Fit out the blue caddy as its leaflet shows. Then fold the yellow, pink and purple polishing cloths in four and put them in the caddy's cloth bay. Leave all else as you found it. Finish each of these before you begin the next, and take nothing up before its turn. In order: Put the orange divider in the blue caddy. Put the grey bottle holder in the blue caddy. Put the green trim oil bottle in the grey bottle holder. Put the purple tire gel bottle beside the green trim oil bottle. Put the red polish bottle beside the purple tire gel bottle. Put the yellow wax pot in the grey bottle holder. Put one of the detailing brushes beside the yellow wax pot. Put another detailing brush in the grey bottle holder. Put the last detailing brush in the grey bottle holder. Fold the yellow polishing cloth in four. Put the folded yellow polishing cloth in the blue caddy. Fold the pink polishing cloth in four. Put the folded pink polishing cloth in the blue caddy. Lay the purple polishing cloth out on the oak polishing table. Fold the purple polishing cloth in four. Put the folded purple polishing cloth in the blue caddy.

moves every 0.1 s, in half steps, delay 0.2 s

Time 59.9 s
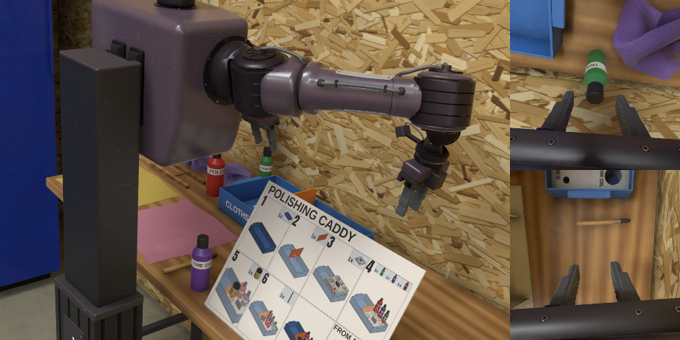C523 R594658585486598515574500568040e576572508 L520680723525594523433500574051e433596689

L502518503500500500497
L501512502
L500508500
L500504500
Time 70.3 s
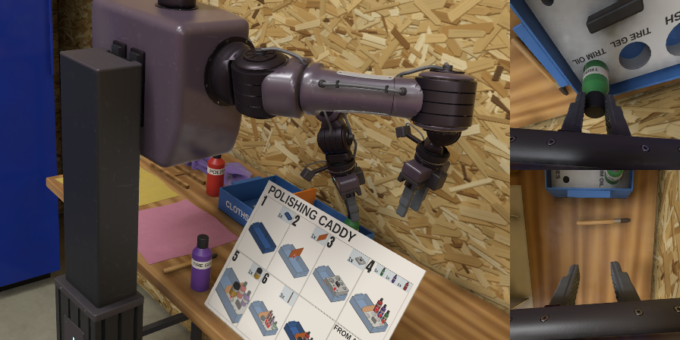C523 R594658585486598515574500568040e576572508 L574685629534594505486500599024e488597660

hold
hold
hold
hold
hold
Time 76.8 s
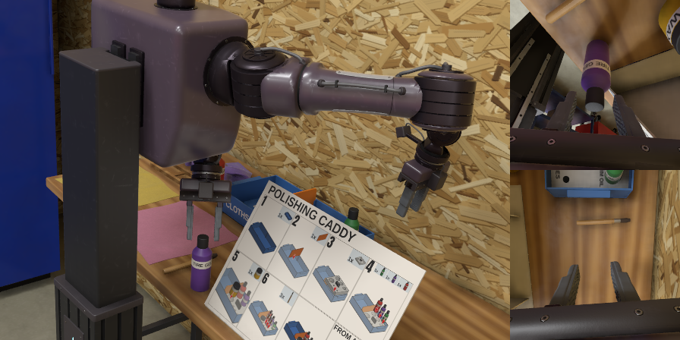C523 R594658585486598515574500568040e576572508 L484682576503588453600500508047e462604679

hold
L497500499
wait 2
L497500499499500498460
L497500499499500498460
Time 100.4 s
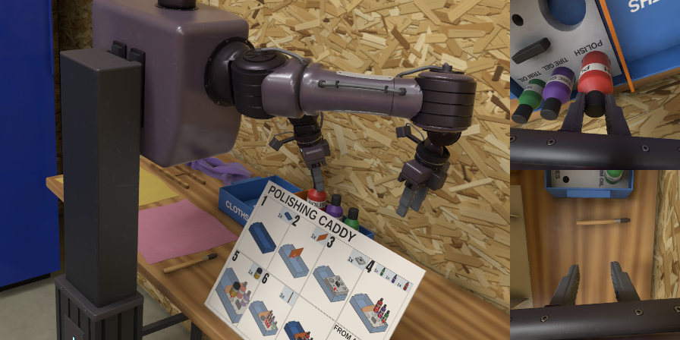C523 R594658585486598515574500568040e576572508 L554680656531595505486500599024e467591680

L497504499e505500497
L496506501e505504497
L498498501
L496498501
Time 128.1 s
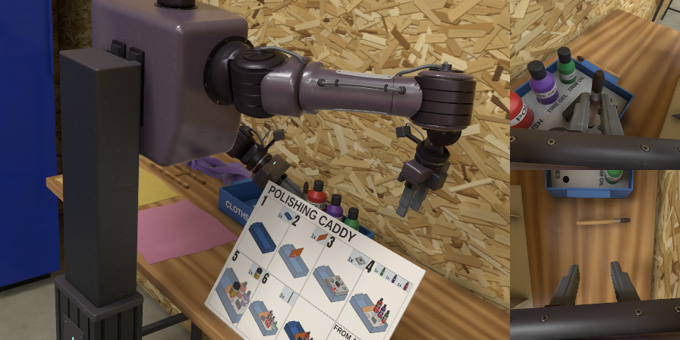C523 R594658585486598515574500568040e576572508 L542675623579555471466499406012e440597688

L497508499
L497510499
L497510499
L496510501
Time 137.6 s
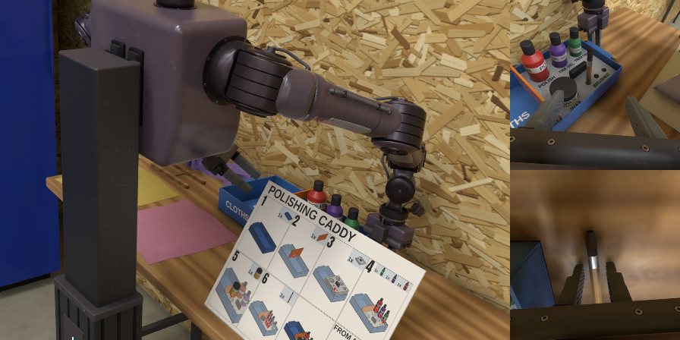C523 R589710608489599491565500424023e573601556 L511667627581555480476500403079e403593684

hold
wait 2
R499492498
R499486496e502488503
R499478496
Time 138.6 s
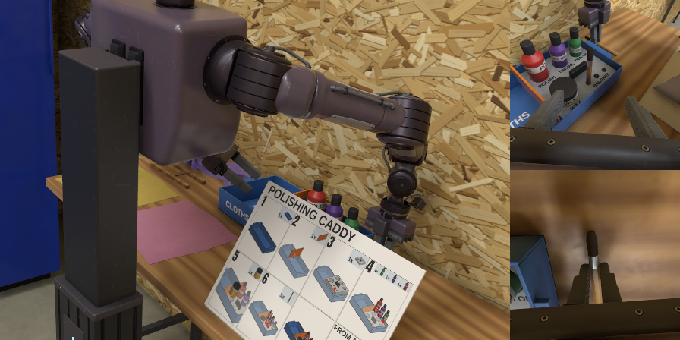C523 R589704607490599492566501425013e576596552 L511667627581555480476500403079e403593684

R494466492517488500500
R493468493522484500500
R493472493526480502500
R491472494527478501500
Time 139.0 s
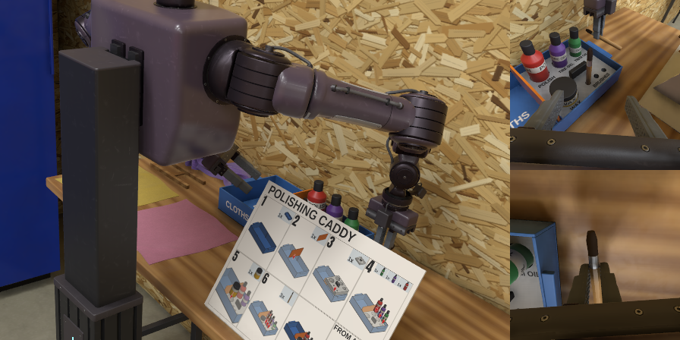C523 R588696606490599503573510432013e579592540 L511667627581555480476500403079e403593684

R490472492529480500500
R490472492529480500500
R488470493527478501500
R488470493527478501500
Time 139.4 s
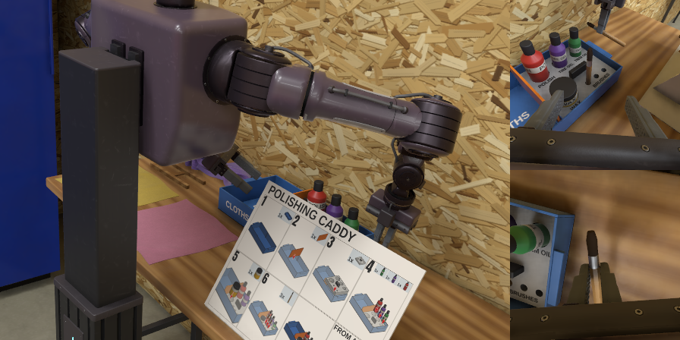C523 R587690605488597523583523449013e579589524 L511667627581555480476500403079e403593684

R488472493530480501500
R490472492529480500500
R489468491527478501500
R487468492527478501500
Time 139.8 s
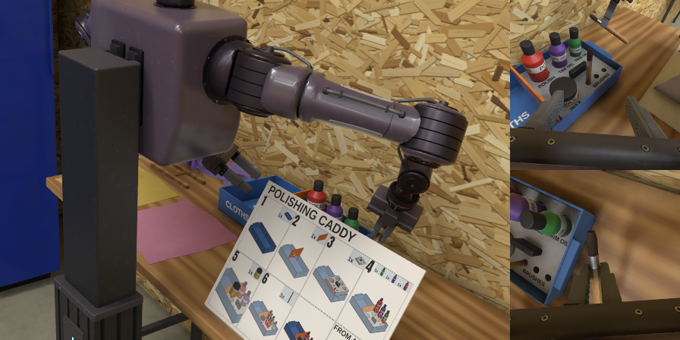C523 R585684603483590541590532469013e577588510 L511667627581555480476500403079e403593684

R488470493529478500500
R487470492529480500500
R487468492527480501500
R486468493527478501500
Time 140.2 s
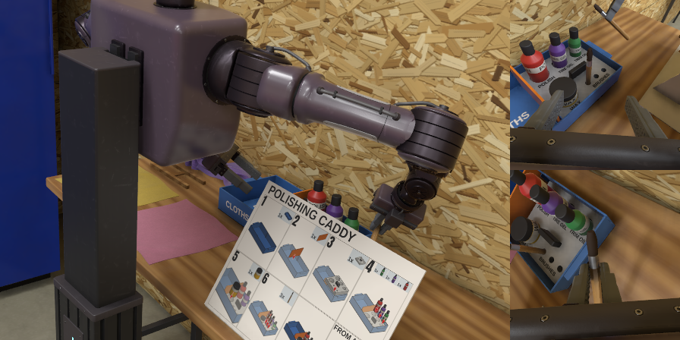C523 R582677602474579556593536492013e573586501 L511667627581555480476500403079e403593684

R484472494527478501500
R481476496527480501500
R477476499529480500500
R473480504529478500500
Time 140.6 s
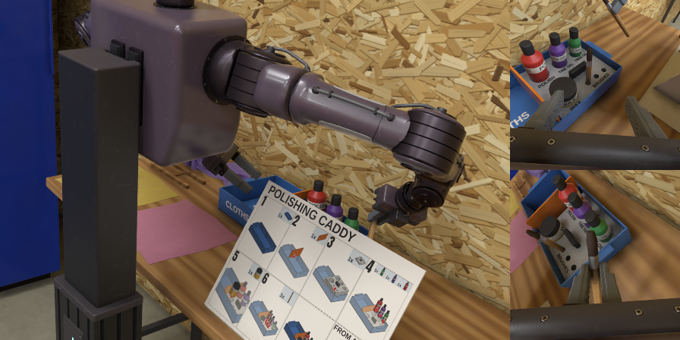C523 R580672601465568565593536512013e571586497 L511667627581555480476500403079e403593684

R468484507527478501500
R463486510527478501500e505504511
R462490511527480501500e507508514
R463490513529480500500e511512519
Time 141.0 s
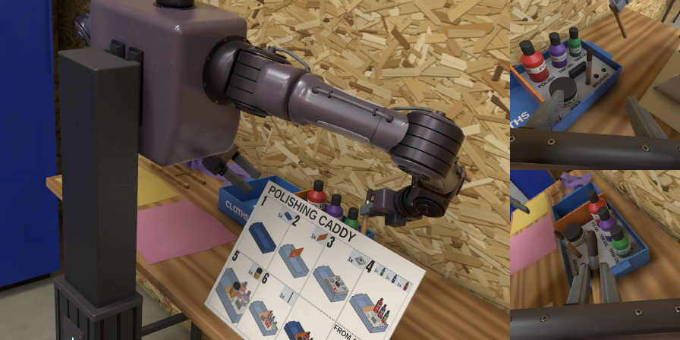C523 R574668602454553571589531534013e570587495 L511667627581555480476500403079e403593684

R462490511529478500500e510516522
R460488513527478501500
R462490511527480501500
R462490511529480500500
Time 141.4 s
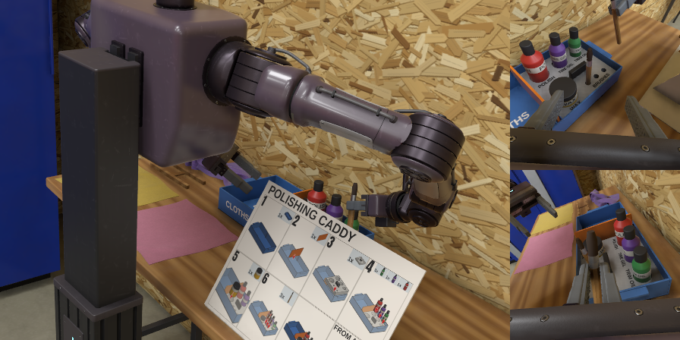C523 R565665605440535572580520557013e572589500 L511667627581555480476500403079e403593684

R462490511527480501500
R463492510524482500500
R465494512520484501500
R468496514516488502500
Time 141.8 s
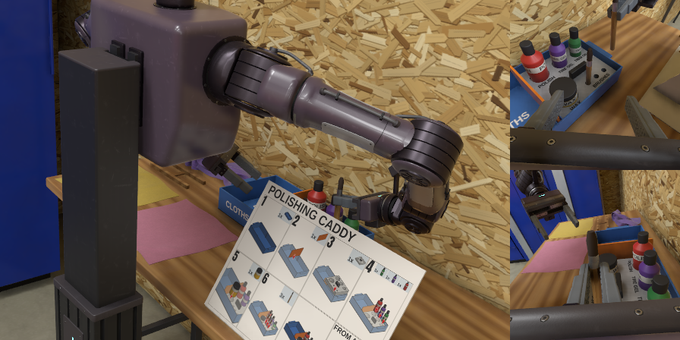C523 R557664608430520568570507571013e574594505 L511667627581555480476500403079e403593684

R471498517512492499500
R475502520506496498500
R476504521
R477506520500500500500
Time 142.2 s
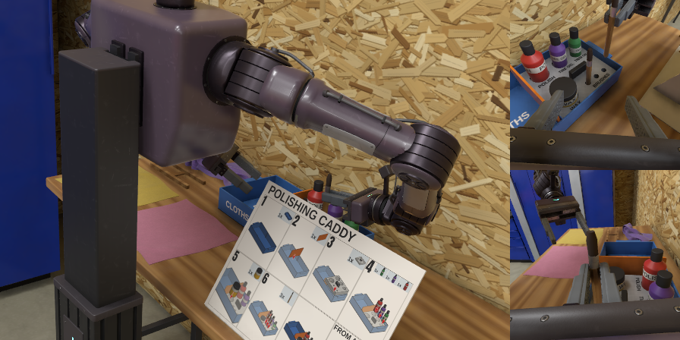C523 R551664612425514564565500576013e575597510 L511667627581555480476500403079e403593684

R480510516
R485514513
R490518510
R493524504
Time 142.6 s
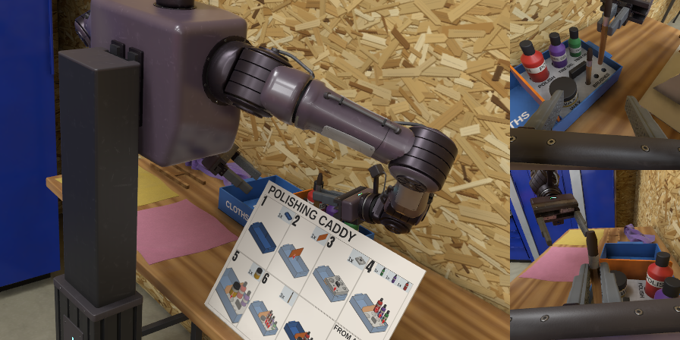C523 R547666616425514564565500576013e575599513 L511667627581555480476500403079e403593684

R496528501
R496524501
R497522499
R499516498
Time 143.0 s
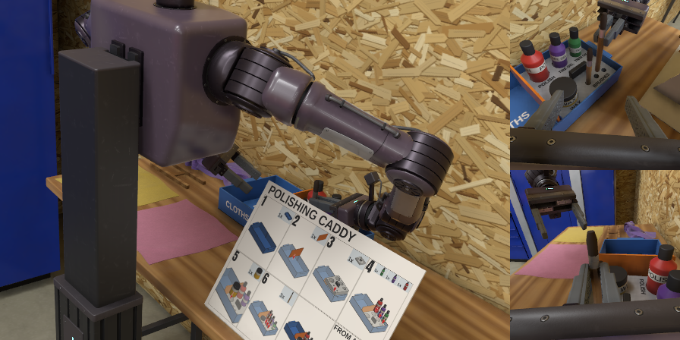C523 R546672617425514564565500576013e574603516 L511667627581555480476500403079e403593684

R499510498
R499504498
hold
hold
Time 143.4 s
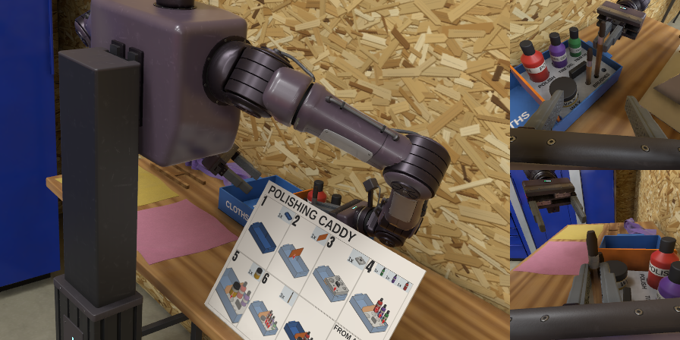C523 R546675617425514564565500576013e574604517 L511667627581555480476500403079e403593684

hold
R499500498
R499502498
R499506498
R499506498
R497508499
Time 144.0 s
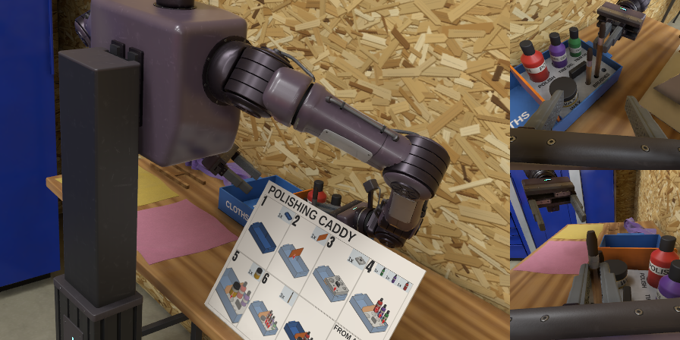C523 R546675617425514564565500576013e574605517 L511667627581555480476500403079e403593684

R497508499
R497508499
R499510498
R499510498
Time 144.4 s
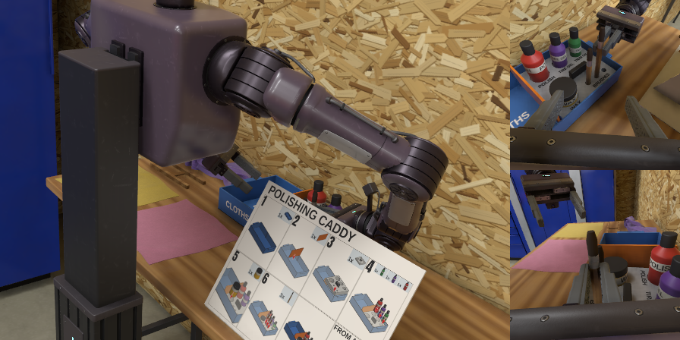C523 R546677617425514564565500576013e574606518 L511667627581555480476500403079e403593684

R499508498
R497508499
R497510499
R499510498
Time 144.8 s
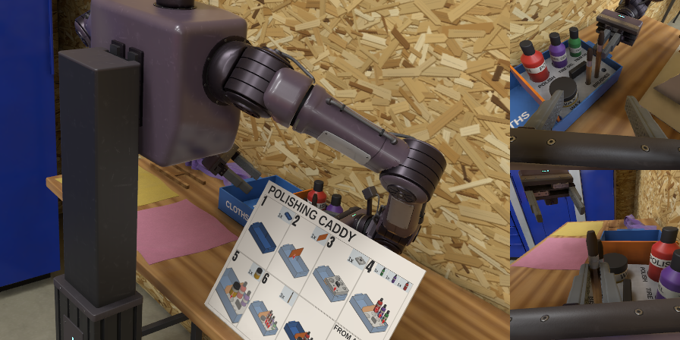C523 R546680617425514564565500576013e573607519 L511667627581555480476500403079e403593684

R499510498
R499510498
R499510498
R496508498
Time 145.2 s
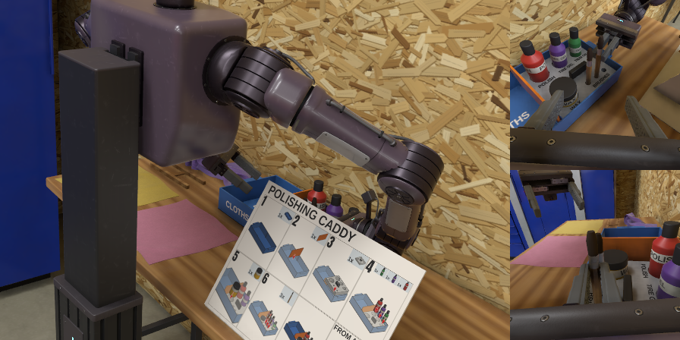C523 R546682617425514564565500576013e573609520 L511667627581555480476500403079e403593684

R496508498
R499510498
R499510498
R499506498
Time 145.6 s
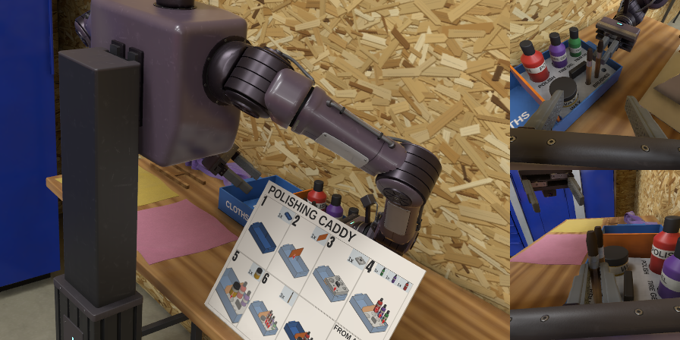C523 R546685617425514564565500576013e573610521 L511667627581555480476500403079e403593684

R499504498
hold
R497498499
hold
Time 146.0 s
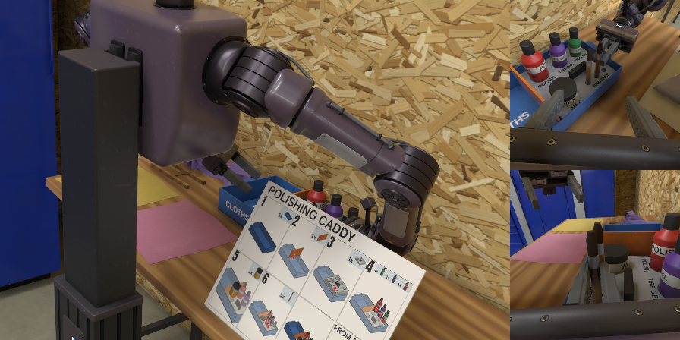C523 R546686616425514564565500576013e572611522 L511667627581555480476500403079e403593684

hold
R499498498
hold
hold
R499500498500500500527
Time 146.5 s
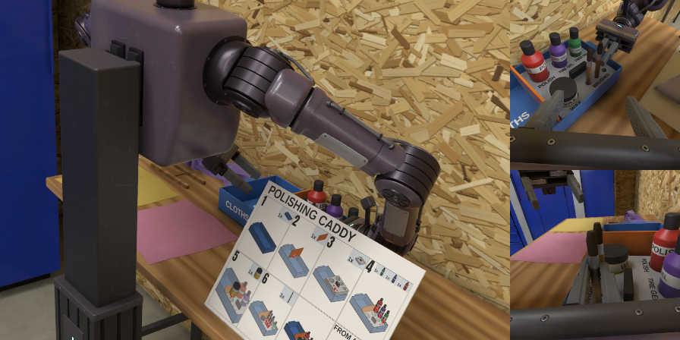C523 R546686617425514564565500576013e572611522 L511667627581555480476500403079e403593684

hold
hold
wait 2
R497498499
hold
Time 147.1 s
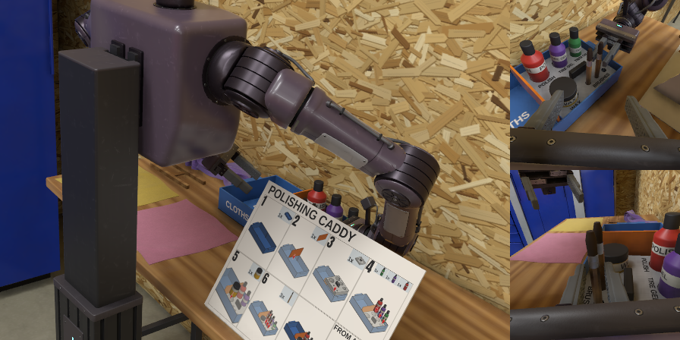C523 R546686617425514564565500576038e572611522 L511667627581555480476500403079e403593684

hold
hold
hold
R499498498
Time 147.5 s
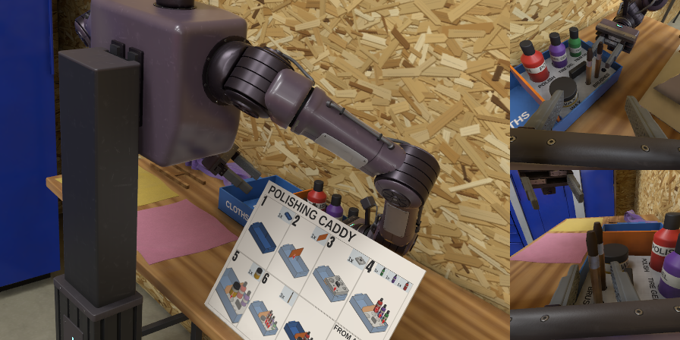C523 R546686617425514564565500576040e572611522 L511667627581555480476500403079e403593684

R504498495
R508496490
R514496485
R521494481
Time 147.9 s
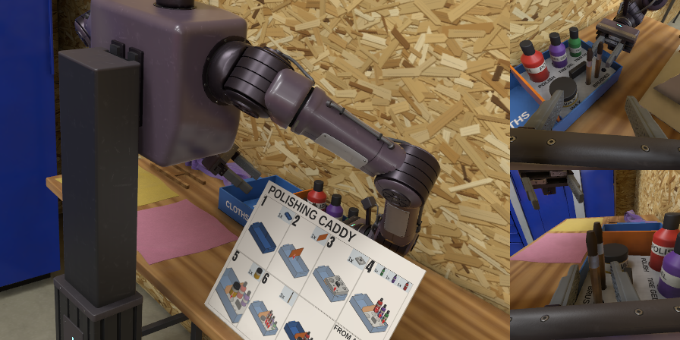C523 R547685616425514564565500576040e572610521 L511667627581555480476500403079e403593684

R526492475501498497500
R532492469502496492503
R537490465501494487500
R537486463500494483506
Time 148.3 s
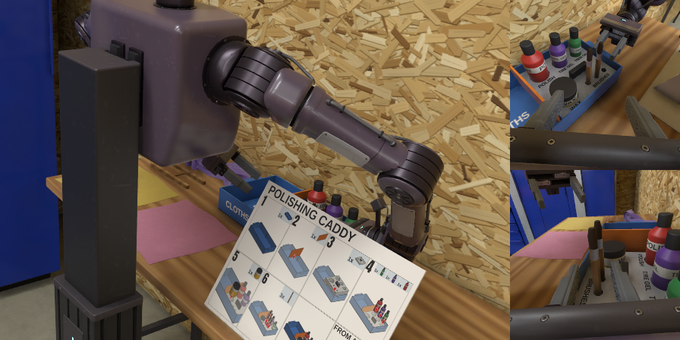C523 R553684611424516563564498577040e573607519 L511667627581555480476500403079e403593684

R539486461500490478500
R542486459501488473509
R544482458501488470500
R543482456500486468504
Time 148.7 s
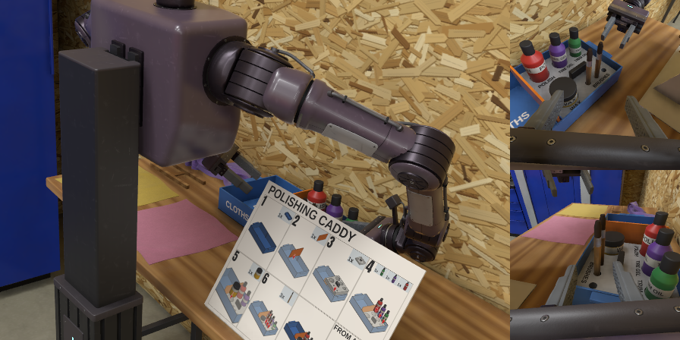C523 R563681602424528558557488581049e577597517 L511667627581555480476500403079e403593684

R546484457499486467500
R546482457499486467503
R546482457500486468500e500462493
R546482457500486468503e498470489
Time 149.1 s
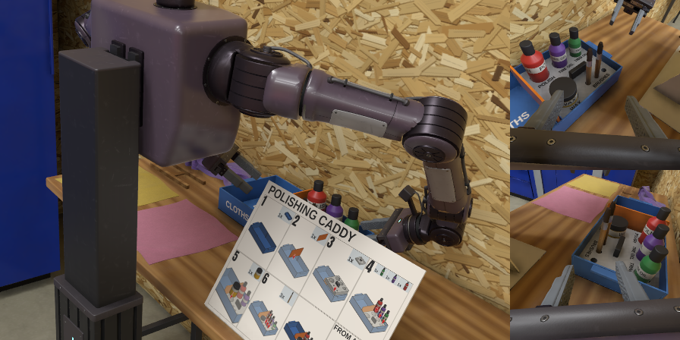C523 R573678592428547551544475586056e579584516 L511667627581555480476500403079e403593684

R546484454500486468500e499472488
R546484450500486468503e497474485
R546486442500488468500e491480477
R548488439500488468503e492484474
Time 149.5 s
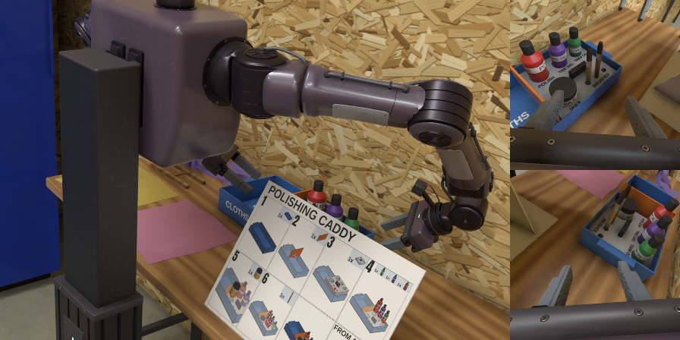C523 R584674582437564544528466590062e578577511 L511667627581555480476500403079e403593684

R548490431500486468500e490492471
R546490425500486468504e484502462
R547492423499488470500e484510458
R545492421499488470503e479510459
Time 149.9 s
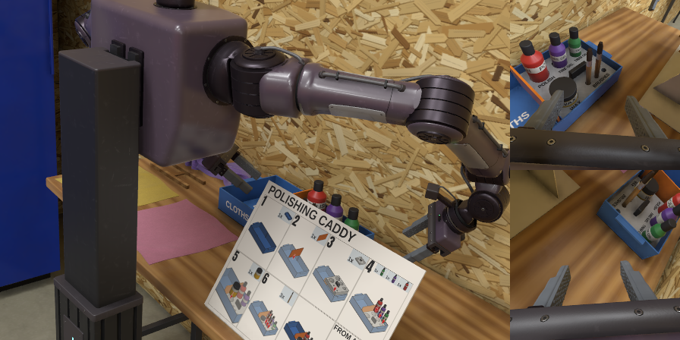C523 R595672567450577539510460591069e574575502 L511667627581555480476500403079e403593684

R545492421500486468500e480510456
R547490420500486468503
R547490420499488470500
R548490421499488470503
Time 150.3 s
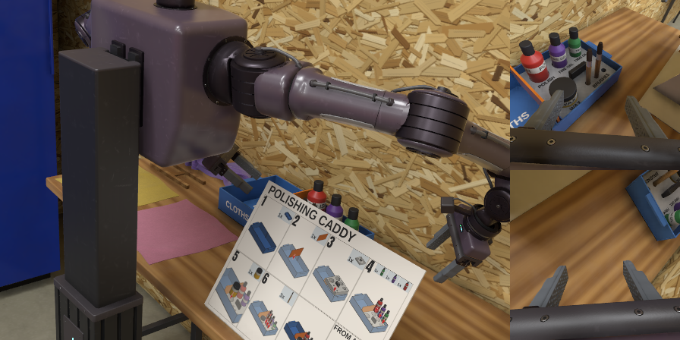C523 R606671549466587535492460591075e569577492 L511667627581555480476500403079e403593684

R545492421500486468500
R541492421500486468500
R533494420500488468500
R524496418500488468500
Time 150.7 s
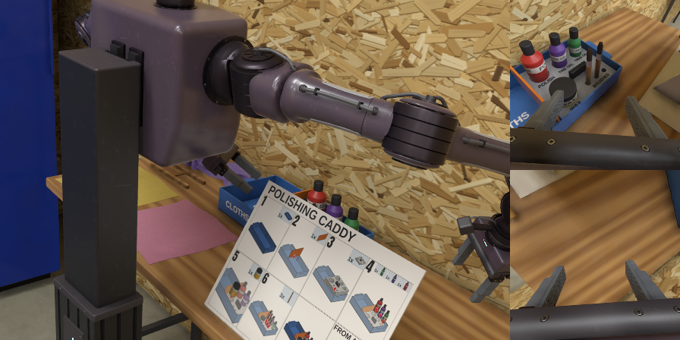C523 R617669531485593532473464590078e561579483 L511667627581555480476500403079e403593684

R513498416500488468500
R502502414500488468503e436526449
R494506412500488468500e426528451
R489506413500486468500e420524457
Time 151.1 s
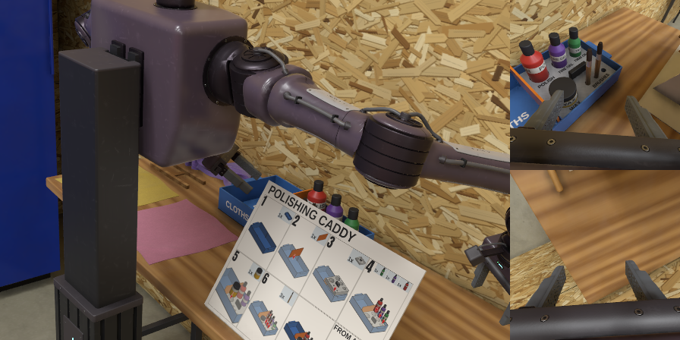C523 R621669514502595532459471587078e552582474 L511667627581555480476500403079e403593684

R487506412499486467500
R486508415500488468500
R479512420500490471500
R473516429501490473500e432512481
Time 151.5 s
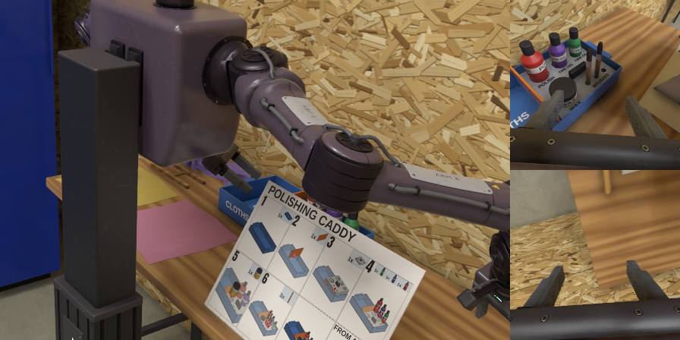C523 R619671495522592533445483582081e534587464 L511667627581555480476500403079e403593684

R463524438501490477500e432520488
R453532445500492483500
R442540454501496487500
R435544462500496490500
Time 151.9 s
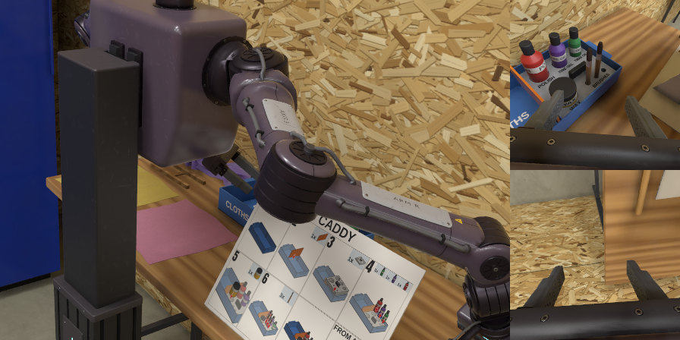C523 R611677478537586536436495577081e515590459 L511667627581555480476500403079e403593684

R438542472499496491500
R442540479500498493500e453514503
R446536488501498494500e461506503
R453532498e476494500
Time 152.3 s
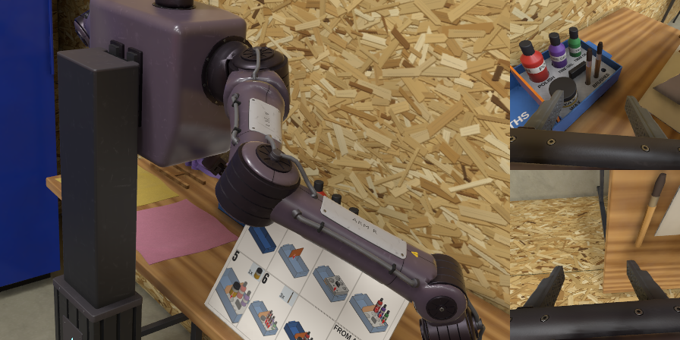C523 R599686472541583537434499575081e506592459 L511667627581555480476500403079e403593684

R461528510499500498500e484486498
R468524517e493486497
R474520518e494484499
R477516516e499484498
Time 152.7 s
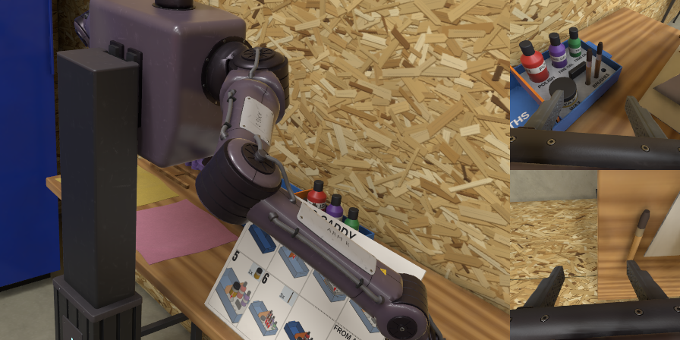C523 R590693472543582538433501575081e500591459 L511667627581555480476500403079e403593684

R482510512e505488497
R488506508e502490499
R493502504e506494498
R497500502e500500500
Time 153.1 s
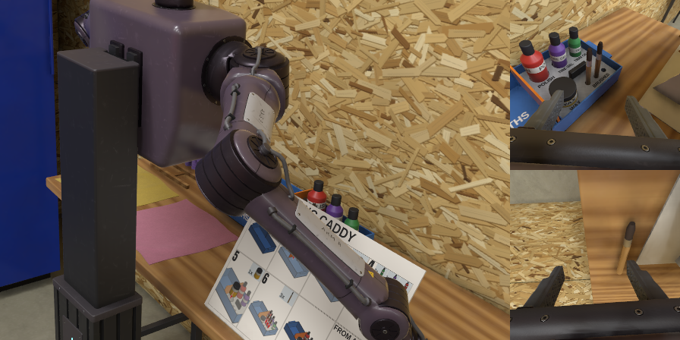C523 R586696475543582537434501575081e500588459 L511667627581555480476500403079e403593684

Re500502500
hold
hold
R498502504
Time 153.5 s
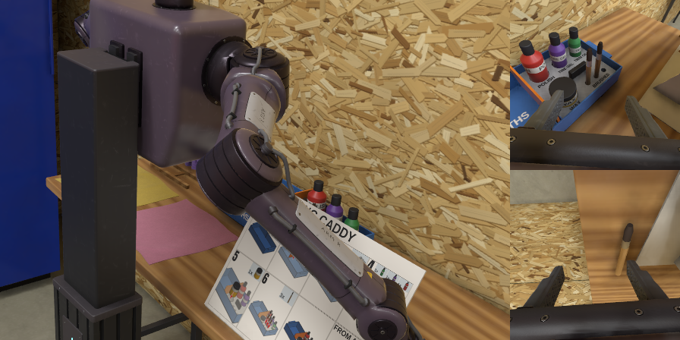C523 R585697475543582537434501575081e500587459 L511667627581555480476500403079e403593684

R496504508
R496506508
R495506506
R496506508502502499500
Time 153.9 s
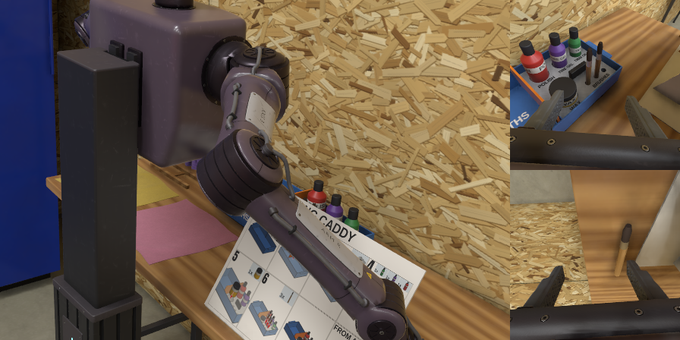C523 R585698477543582537434501575081e500588459 L511667627581555480476500403079e403593684

R496506508
R496506508
R496506508
R496506508500502500500
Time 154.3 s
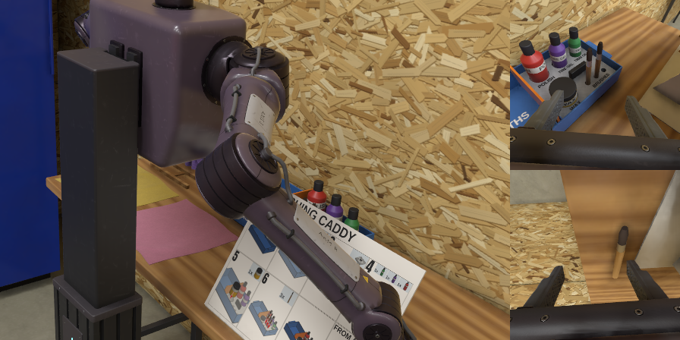C523 R584700478543582538434500575081e500590459 L511667627581555480476500403079e403593684

R497506507
R495506506e509498499
R495506506e511490498
R496506508e509496499
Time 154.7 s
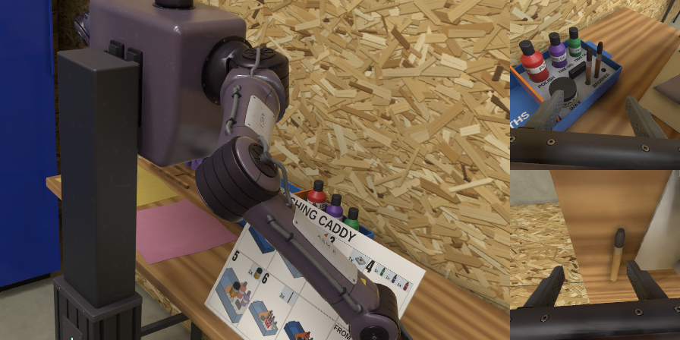C523 R584701480544582537435500576081e500590459 L511667627581555480476500403079e403593684

R497508507e507502500
R497508507500502500500
R499508506
R499506506
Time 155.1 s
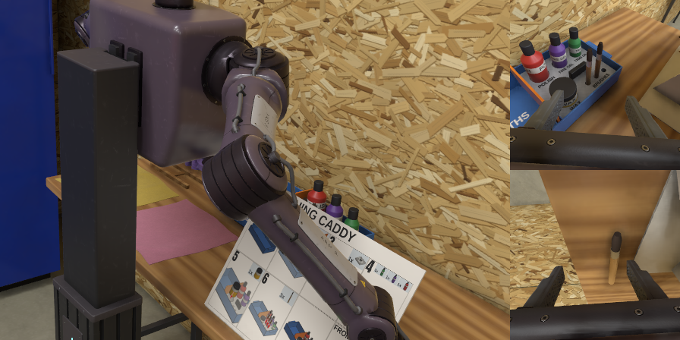C523 R584704481544582537435500576081e502590459 L511667627581555480476500403079e403593684

R501508504
R501508504
R502508503
R502508503
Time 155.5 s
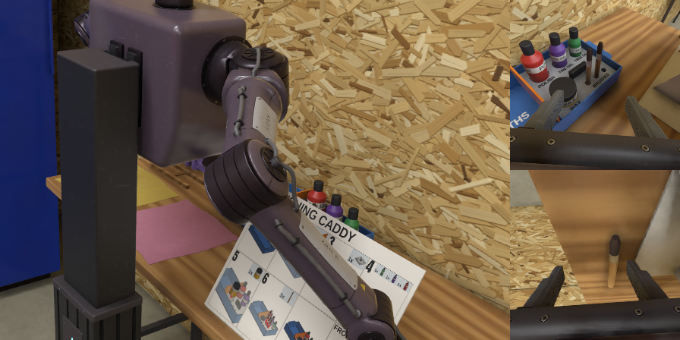C523 R584706483544582537436500576081e503592459 L511667627581555480476500403079e403593684

R501508504
R502506503
R502506503
R501506504
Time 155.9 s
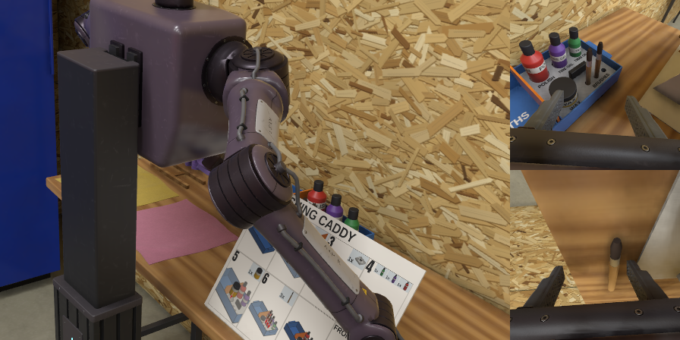C523 R585708483544582537436500576081e504593459 L511667627581555480476500403079e403593684

hold
R498500501
hold
hold
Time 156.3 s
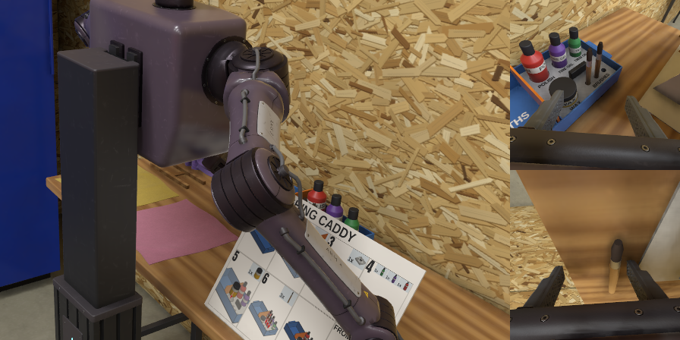C523 R586709484544582537436500576081e505594460 L511667627581555480476500403079e403593684

hold
hold
R498498501500500500491
hold
hold
R497498499
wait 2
R497498499502500499492
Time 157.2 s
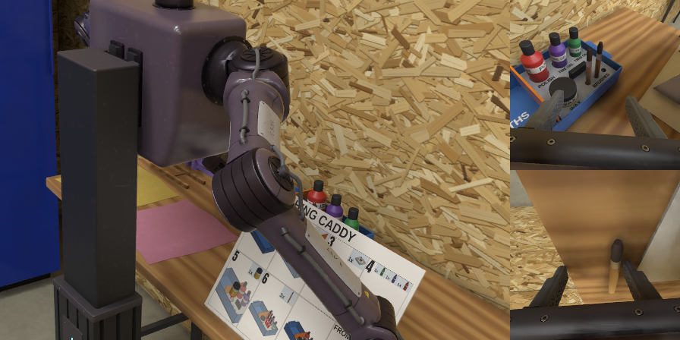C523 R586709484544582537436500576072e505594460 L511667627581555480476500403079e403593684

hold
hold
R499498498500500500492
hold
